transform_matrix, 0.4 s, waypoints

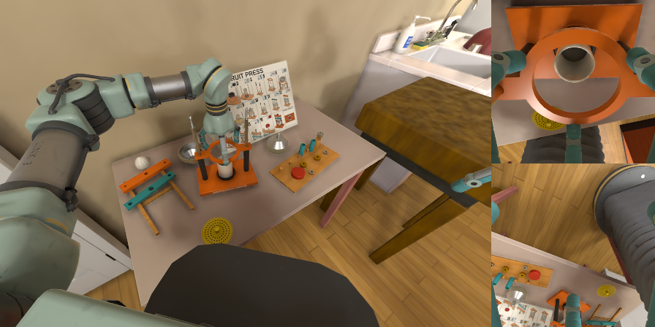R 333 -371 340, 0 0 -100, -64 77 0, 142, tips 0 -82 147, 71 41 147, -71 41 147. L 558 187 153, 1 0 -100, 83 -56 1, 103, tips 0 63 147, 49 -28 146, -52 -29 147. Base. Camera 104 15 599, 67 14 -73, 20 -98 0
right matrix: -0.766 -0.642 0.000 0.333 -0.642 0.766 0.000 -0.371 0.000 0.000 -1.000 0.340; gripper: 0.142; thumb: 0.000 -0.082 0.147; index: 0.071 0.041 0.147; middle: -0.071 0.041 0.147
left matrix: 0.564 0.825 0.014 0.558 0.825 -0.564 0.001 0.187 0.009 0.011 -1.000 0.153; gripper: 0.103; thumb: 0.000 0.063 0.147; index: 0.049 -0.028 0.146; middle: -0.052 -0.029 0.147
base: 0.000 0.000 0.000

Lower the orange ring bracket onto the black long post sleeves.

right matrix: -0.766 -0.642 -0.001 0.333 -0.642 0.766 0.000 -0.371 0.001 0.001 -1.000 0.340
left matrix: 0.564 0.826 0.015 0.558 0.826 -0.564 0.001 0.187 0.009 0.012 -1.000 0.153; gripper: 0.110; thumb: 0.000 0.067 0.147; index: 0.053 -0.029 0.146; middle: -0.056 -0.031 0.147
